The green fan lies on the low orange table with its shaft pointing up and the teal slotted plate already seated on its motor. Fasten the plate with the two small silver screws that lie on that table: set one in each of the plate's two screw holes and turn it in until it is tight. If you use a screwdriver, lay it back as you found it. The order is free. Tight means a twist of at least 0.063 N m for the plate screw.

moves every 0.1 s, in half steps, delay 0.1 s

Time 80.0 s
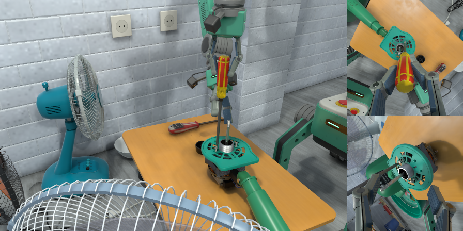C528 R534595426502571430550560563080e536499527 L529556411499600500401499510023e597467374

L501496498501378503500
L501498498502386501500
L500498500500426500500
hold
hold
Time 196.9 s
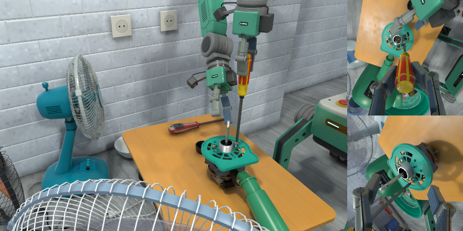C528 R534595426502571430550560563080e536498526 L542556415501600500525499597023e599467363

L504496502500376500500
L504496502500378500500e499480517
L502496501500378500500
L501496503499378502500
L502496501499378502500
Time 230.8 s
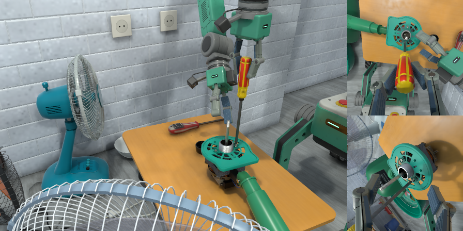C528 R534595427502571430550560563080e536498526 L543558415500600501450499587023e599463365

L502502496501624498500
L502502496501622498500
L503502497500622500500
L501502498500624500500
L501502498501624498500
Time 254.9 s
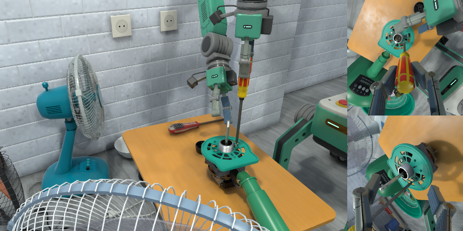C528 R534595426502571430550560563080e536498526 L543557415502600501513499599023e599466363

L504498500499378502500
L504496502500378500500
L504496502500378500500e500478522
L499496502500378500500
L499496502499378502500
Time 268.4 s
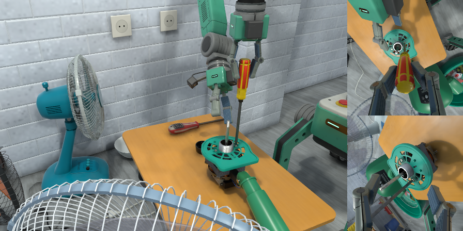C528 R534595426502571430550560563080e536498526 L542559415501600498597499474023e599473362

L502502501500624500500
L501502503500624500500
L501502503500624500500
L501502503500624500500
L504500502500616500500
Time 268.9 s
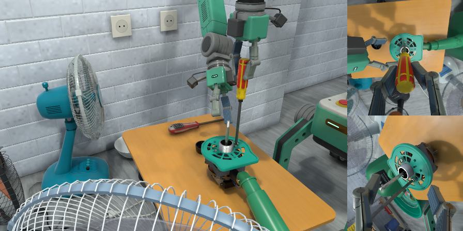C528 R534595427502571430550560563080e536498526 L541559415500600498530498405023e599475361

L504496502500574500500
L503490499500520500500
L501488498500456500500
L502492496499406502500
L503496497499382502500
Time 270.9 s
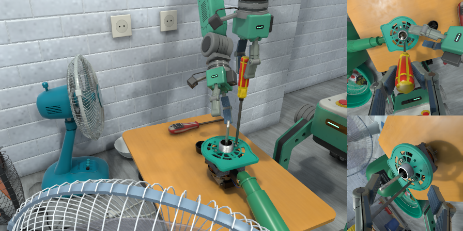C528 R534595426502571430550560563080e536498526 L543558416500600501449499586023e599463366

L502496501502376501500e499478523
L502496501500376500500
L499496502500378500500
L499496502499386502500
L501498498499428502500
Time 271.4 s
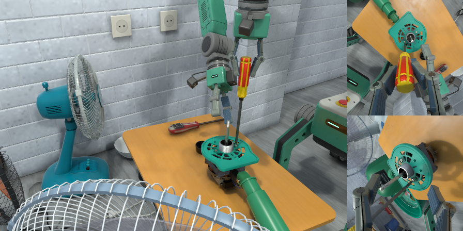C528 R534595427502571430550560563080e536498526 L542558416498600500401498486023e599457372

L503496499500472500500
hold
hold
L501502498
L501506498500508500500
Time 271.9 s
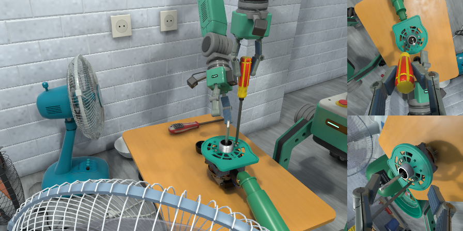C528 R534595427502571430550560563080e536498526 L542558416499600500402499481023e599456372

L503506499500550500500
L504502500500596500500
L505502498500618500500
L503502497500624500500
L503502497500624500500
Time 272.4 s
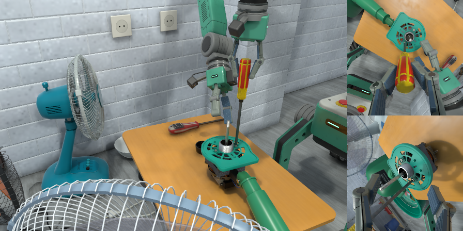C528 R534595427502571430550560563080e536498526 L542559416500600500424499565023e599462368

L504502495501624498500
L504502495501624498500
L503502497501624498500e499526491
L502502496501624498500
L502502496501624498500
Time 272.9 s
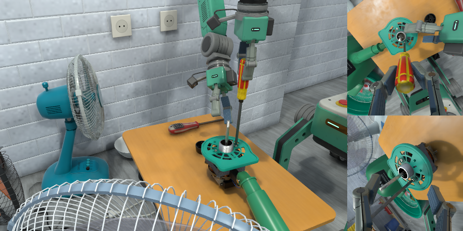C528 R534595427502571430550560563080e536498526 L542559415501600500526499597023e599467364

L502502496501624498500
L501502498500624500500
L501502498500624500500
L500502500500624500500
L500502500498624499500
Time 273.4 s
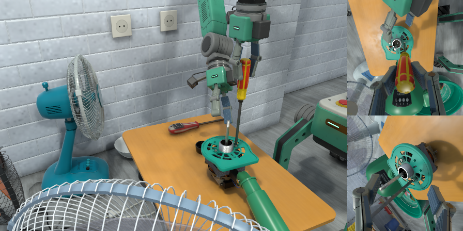C528 R534595426502571430550560563080e536498526 L542559415501600499595499530023e599472362

L500502500498626499500
L500502500500626500500
L500502500500624500500
L502502501500624500500
L502502501500624500500
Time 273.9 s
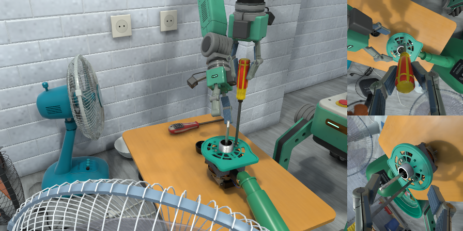C528 R534595427502571430550560563080e536498526 L541559415500600498568499427023e599475361

L502502501500624500500
L504502502500616500500
L504496502500574500500
L502490501500522500500
L501488498500456500500
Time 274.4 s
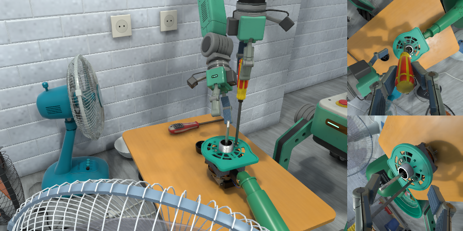C528 R534595426502571430550560563080e536498526 L541558415499600499503499400023e600476360

L501492498499406502500
L503496497499382502500e496490509
L503496497500378500500
L503496497502378501500
L503498497502378501500
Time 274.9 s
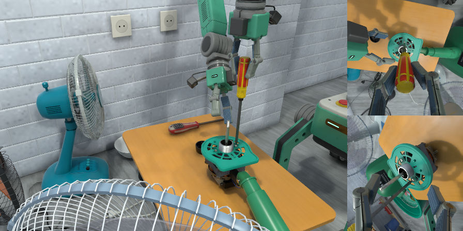C528 R534595427502571430550560563080e536498526 L542558415501600498583498445023e599473361

L503496497499378502500
L504494500500376500500
L504496500500376500500e497488512
L505496498500378500500
L504496500499378502500
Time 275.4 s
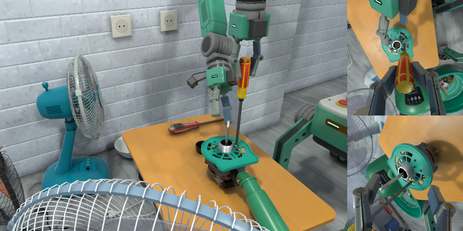C528 R534595426502571430550560563080e536498526 L542558415502600499586499551023e599470362

L504496500499378502500
L504496502501378503500
L504496502501378503500
L503496503500376500500
L504498502500378500500
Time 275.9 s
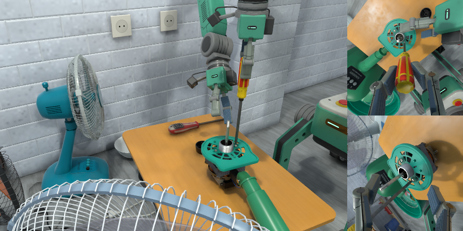C528 R534595426502571430550560563080e536498526 L543558415501600501480499598023e599466364

L502496501500378500500e500476520
L502496501502378501500
L501494503499378502500
L501496503499376502500
L499496502500376500500
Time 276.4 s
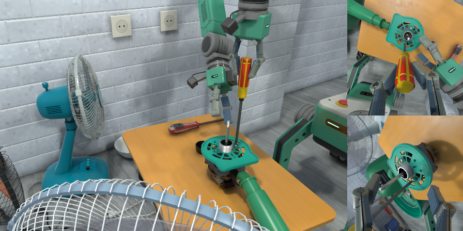C528 R534595426502571430550560563080e536498526 L543558416499600501406499535023e599459369

L500498500500386500500
L500498500500428500500
L502496501499472502500
hold
hold
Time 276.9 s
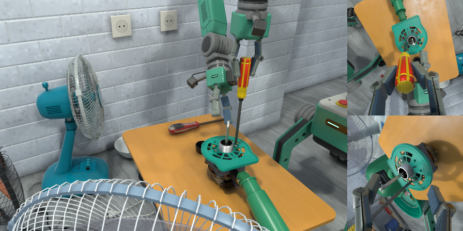C528 R534595427502571430550560563080e536498526 L542558416498600500402498481023e599456373

L503502499
L503506499500508500500
L505504498500550500500
L505500498500596500500
L503502497501618498500
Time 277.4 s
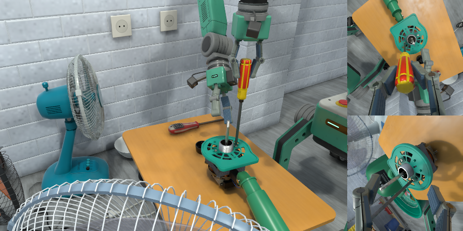C528 R534595427502571430550560563080e536498526 L543559416498600500401498516023e599458370

L503502497501622498500
L504502495501624498500
L504502495503624499500
L502502496501624498500e500526489
L502502496501624498500
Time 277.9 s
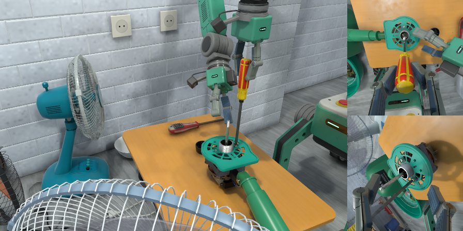C528 R534595426502571430550560563080e536498526 L542559415500600501481499598023e599465365

L503502499500624500500
L502502496500624500500
L501502498501624498500
L499502497501624498500
L501502498500624500500
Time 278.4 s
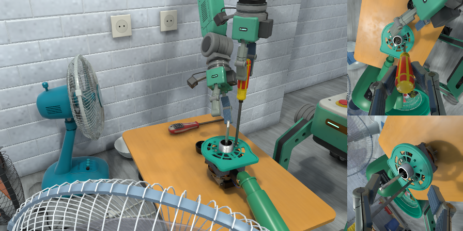C528 R534595426502571430550560563080e536498526 L542559415501600500573499568023e599470363

L501502498500624500500
L500502500500624500500
L500502500498624499500
L500502500498624499500
L502502501500624500500
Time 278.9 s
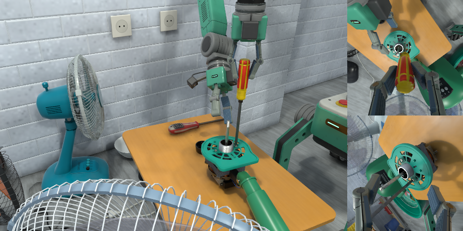C528 R534595427502571430550560563080e536498526 L542559415501600498593499464023e599474362

L502502501501624498500
L502502501498624499500
L502502501498626499500
L502502501500616500500
L503496499500574500500
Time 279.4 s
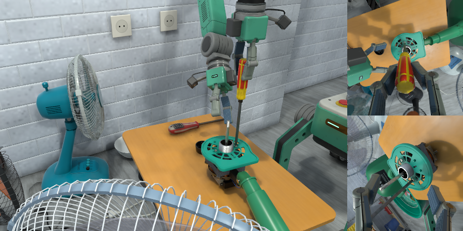C528 R534595427502571430550560563080e536498526 L541559415499600498510498401023e600476361

L503490499500522500500
L503488499500458500500
L501492498500406500500
L502496496500382500500e495490511
L502496496499378502500
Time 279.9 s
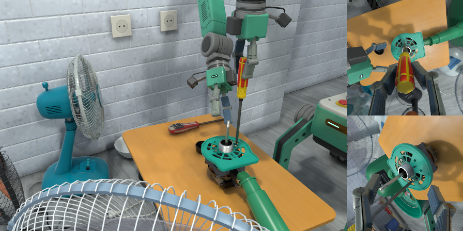C528 R534595427502571430550560563080e536498526 L541558415500600498561498421023e599474361

L503496497499378502500
L505498498500378500500
L503496497502376501500
L503494499501378503500
L505496498499378502500
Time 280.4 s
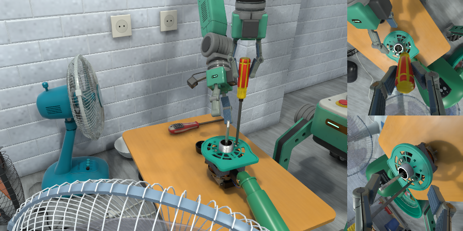C528 R534595426502571430550560563080e536498526 L542558415501600499600499509023e599472362

L506496501500378500500
L504496500502378501500e498484510
L504496500502378501500
L504496502500376500500
L504496502500376500500
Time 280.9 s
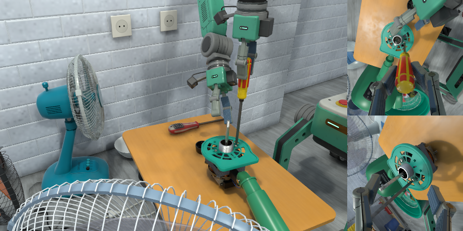C528 R534595427502571430550560563080e536498526 L543558415501600501535499594023e599467363

L504496502499378502500
L504496502499378502500
L503496503500378500500
L501496503500378500500
L499496502499378502500
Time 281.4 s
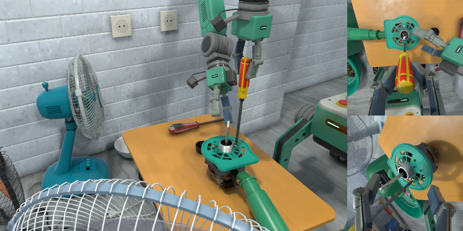C528 R534595426502571430550560563080e536498526 L543558416500600501431499572023e599462367

L502496501499378502500
L501496503502378501500
L500498500502384501500
L500498500500426500500e499490523
L502496501500472500500
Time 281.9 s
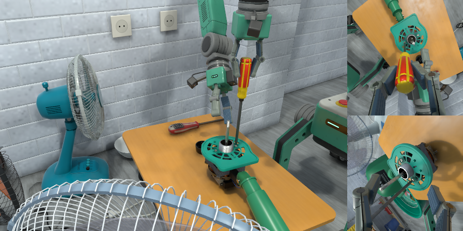C528 R534595427502571430550560563080e536498526 L542558416499600500402499482023e599457372

hold
hold
L501498498
L502500496
L502502496
